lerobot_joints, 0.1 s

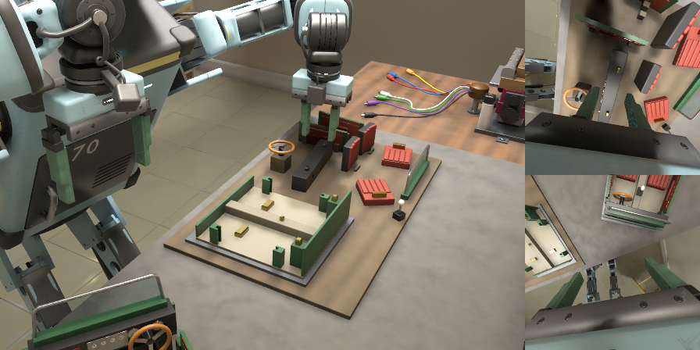R joints 153 45 -89 115 123 -101 74, 389 -188 237, 0 0 -100, 0 -100 0, 110. L joints 150 76 -109 130 -78 94 -23, 376 342 93, 0 0 -100, 97 25 0, 46. Torso joints 379. Base. Camera 925 -559 609, -52 68 -51, 78 62 2
{"right_j1.pos": 152.9, "right_j2.pos": 45.2, "right_j3.pos": -89.4, "right_j4.pos": 115.5, "right_j5.pos": 122.6, "right_j6.pos": -101.3, "right_j7.pos": 73.7, "right_grip.pos": 100, "left_j1.pos": 150.0, "left_j2.pos": 75.9, "left_j3.pos": -109.1, "left_j4.pos": 129.6, "left_j5.pos": -77.6, "left_j6.pos": 93.8, "left_j7.pos": -22.6, "left_grip.pos": 41, "t1.pos": 379.0, "forward.pos": 0.0, "left.pos": 0.0, "turn_left.pos": 0.0}

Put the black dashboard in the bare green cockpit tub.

{"right_j1.pos": 152.9, "right_j2.pos": 45.2, "right_j3.pos": -89.4, "right_j4.pos": 115.4, "right_j5.pos": 122.6, "right_j6.pos": -101.3, "right_j7.pos": 73.7, "right_grip.pos": 100, "left_j1.pos": 149.5, "left_j2.pos": 75.9, "left_j3.pos": -109.3, "left_j4.pos": 129.8, "left_j5.pos": -78.1, "left_j6.pos": 93.3, "left_j7.pos": -22.3, "left_grip.pos": 41, "t1.pos": 379.0, "forward.pos": 0.0, "left.pos": 0.0, "turn_left.pos": 0.0}
